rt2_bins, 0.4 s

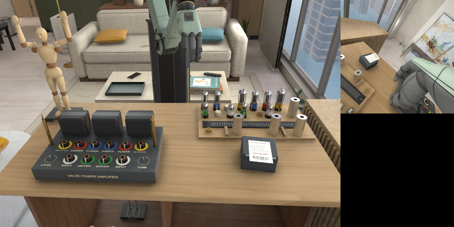R 430 395 342, 1 0 -100, 86 50 1, 36, tips 20 28 149, 30 83 150, 8 84 150, -13 48 80. Base. Camera 1342 774 703, -74 -40 -53, -45 89 -4

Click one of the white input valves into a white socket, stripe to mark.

0 128 128 128 128 128 128 174 128 128 128 128 128 128 128 128 128 128 128 128 139 129 166
